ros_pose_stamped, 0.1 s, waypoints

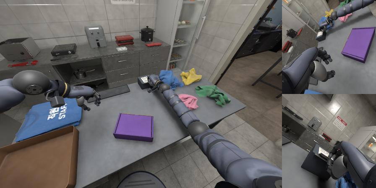R 793 -117 919, 62 21 -76, 71 25 66, 0, tips 18 39 104, 19 54 107, 6 45 63, -10 42 56, -22 41 51. L 438 214 1053, 0 0 -100, -71 71 0, 28, tips 15 -25 124, 23 -69 125, 6 -68 126, -10 -40 66, -22 -39 60. Base. Camera 131 -5 1418, 72 -5 -70, -7 -100 0
right_pose: {position: {x: 0.7932, y: -0.1175, z: 0.9191}, orientation: {x: 0.543, y: 0.763, z: 0.285, w: 0.203}}
right_gripper: {position: 0.0000}
right_thumb: {thumb_x: 0.0182, thumb_y: 0.0389, thumb_z: 0.1037}
right_index: {index_x: 0.0191, index_y: 0.0539, index_z: 0.1067}
right_middle: {middle_x: 0.0064, middle_y: 0.0450, middle_z: 0.0631}
right_ring: {ring_x: -0.0098, ring_y: 0.0424, ring_z: 0.0564}
right_little: {little_x: -0.0217, little_y: 0.0414, little_z: 0.0514}
left_pose: {position: {x: 0.4384, y: 0.2138, z: 1.0533}, orientation: {x: -0.383, y: 0.924, z: 0.000, w: 0.002}}
left_gripper: {position: 0.0283}
left_thumb: {thumb_x: 0.0152, thumb_y: -0.0253, thumb_z: 0.1244}
left_index: {index_x: 0.0235, index_y: -0.0688, index_z: 0.1252}
left_middle: {middle_x: 0.0059, middle_y: -0.0683, middle_z: 0.1256}
left_ring: {ring_x: -0.0099, ring_y: -0.0401, ring_z: 0.0658}
left_little: {little_x: -0.0215, little_y: -0.0391, little_z: 0.0596}
base: {forward: 0.0000, left: 0.0000, turn_left: 0.000}

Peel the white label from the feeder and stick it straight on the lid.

right_pose: {position: {x: 0.8066, y: -0.1125, z: 0.9429}, orientation: {x: 0.547, y: 0.759, z: 0.286, w: 0.204}}
right_thumb: {thumb_x: 0.0184, thumb_y: 0.0435, thumb_z: 0.1029}
right_index: {index_x: 0.0206, index_y: 0.0480, index_z: 0.1033}
right_ring: {ring_x: -0.0096, ring_y: 0.0420, ring_z: 0.0569}
right_little: {little_x: -0.0214, little_y: 0.0414, little_z: 0.0514}
left_pose: {position: {x: 0.4387, y: 0.2141, z: 1.0536}, orientation: {x: -0.380, y: 0.925, z: 0.000, w: 0.005}}
left_gripper: {position: 0.0284}
left_thumb: {thumb_x: 0.0153, thumb_y: -0.0249, thumb_z: 0.1244}
left_index: {index_x: 0.0234, index_y: -0.0689, index_z: 0.1260}
left_middle: {middle_x: 0.0059, middle_y: -0.0684, middle_z: 0.1257}
left_ring: {ring_x: -0.0099, ring_y: -0.0401, ring_z: 0.0659}
left_little: {little_x: -0.0213, little_y: -0.0391, little_z: 0.0597}
